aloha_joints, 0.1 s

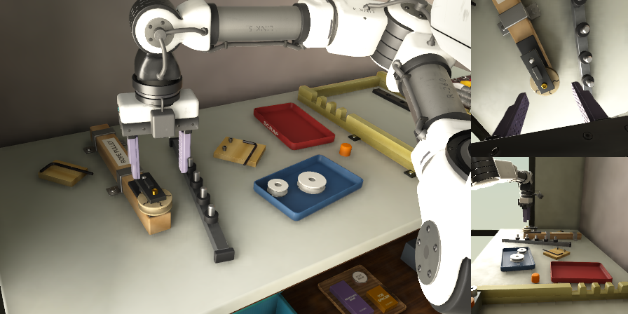R joints 38 108 -83 111 -72 90 -93, 662 156 119, 1 0 -100, -21 -98 0, 64. Torso joints 589. Camera 110 376 505, 71 -47 -52, -51 -86 6
[0.660, 1.880, -1.453, 1.941, -1.249, 1.563, -1.632, 0.58, 0.589]

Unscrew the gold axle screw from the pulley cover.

[0.652, 1.874, -1.468, 1.942, -1.261, 1.552, -1.610, 0.22, 0.589]
